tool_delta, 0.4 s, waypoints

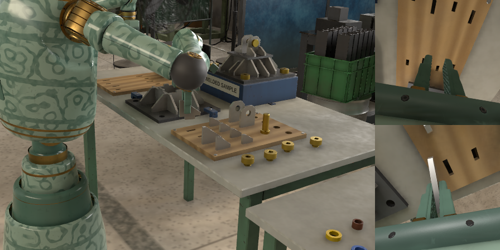R 8 478 1422, 1 100 0, 30 -1 -95, 8. L -237 395 1955, 0 100 0, -54 0 84, 20. Base. Camera 1376, 1 35 94, 100 -2 0

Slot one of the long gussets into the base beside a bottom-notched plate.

R501449476500501566493 L500500500501500500500 B500500500
